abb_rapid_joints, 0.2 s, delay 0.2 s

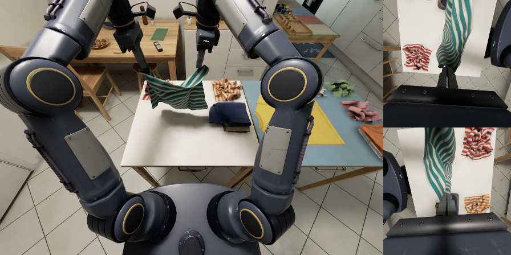R joints -24 43 16 39 -21 106 -59, 530 -28 1142, 1 14 -99, 100 0 0, 1. L joints -13 32 3 46 -13 105 -78, 530 180 1141, 0 -14 -99, -100 0 0, 2. Torso joints 440. Base. Head 0 56. Camera 44 0 1442, 56 0 -83, 0 -100 0
T_ROB_R: MoveAbsJ [-23.6,42.6,15.7,38.6,-21.4,105.8,-58.9], vmax, fine, tool0;
T_ROB_R: g_MoveTo 1.3;
T_ROB_L: MoveAbsJ [-12.8,31.7,3.0,46.2,-13.5,105.0,-78.0], vmax, fine, tool0;
T_ROB_L: g_MoveTo 2.3;
Set_torso [440.3];
Set_base [0.0,0.0,0.0];
Set_head [-0.1,56.1];

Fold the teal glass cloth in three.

T_ROB_R: MoveAbsJ [-23.7,40.6,16.0,43.2,-20.9,103.5,-57.3], vmax, fine, tool0;
T_ROB_R: g_MoveTo 0.0;
T_ROB_L: MoveAbsJ [-9.9,28.5,2.8,50.4,-13.3,103.5,-80.8], vmax, fine, tool0;
T_ROB_L: g_MoveTo 0.0;
Set_base [-0.2,0.0,0.0];
